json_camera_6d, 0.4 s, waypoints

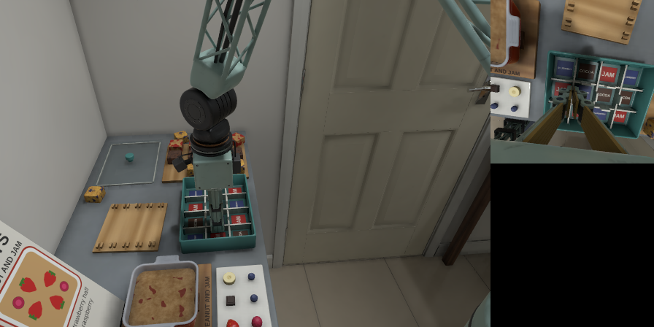R -72 153 874, 0 80 60, -10 -59 80, 3. Camera 677, 0 -81 -59
{"arm": {"position": [-0.072, 0.153, 0.874], "rotation": [-0.995, 0.062, -0.084, -0.105, -0.594, 0.798], "gripper": 0.003}}

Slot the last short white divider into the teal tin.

{"arm": {"position": [-0.072, 0.154, 0.875], "rotation": [-0.995, 0.053, -0.090, -0.104, -0.591, 0.800], "gripper": 0.043}}
